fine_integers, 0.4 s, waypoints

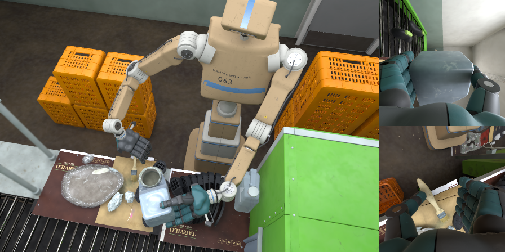R 385 -473 56, 8 39 -92, 20 89 40, 82, tips 0 -55 180, 43 52 183, 14 52 183, -14 52 183, -43 52 183. L 733 -217 341, 44 -90 -1, -2 -2 100, 136, tips 0 82 182, 43 -80 184, 14 -80 184, -14 -80 184, -43 -80 184. Camera 980 -105 1480, -50 -7 -86, -16 99 2
38474,-47341,5638,3338,30231,6354,8165,0,-5527,18044,4273,5218,18350,1424,5218,18350,-1425,5218,18350,-4273,5218,18350,73264,-21696,34128,15588,3388,3765,13622,0,8190,18158,4273,-8011,18412,1424,-8016,18411,-1424,-8012,18412,-4273,-8009,18413

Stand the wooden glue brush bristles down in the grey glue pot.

37983,-44499,5641,3303,30164,6347,8173,0,-5560,18062,4273,5180,18347,1424,5180,18347,-1424,5180,18348,-4273,5180,18348,73265,-21706,34240,15508,3473,3678,12157,0,6499,18505,4273,-7226,18604,1424,-6962,18608,-1424,-6959,18609,-4273,-7125,18604
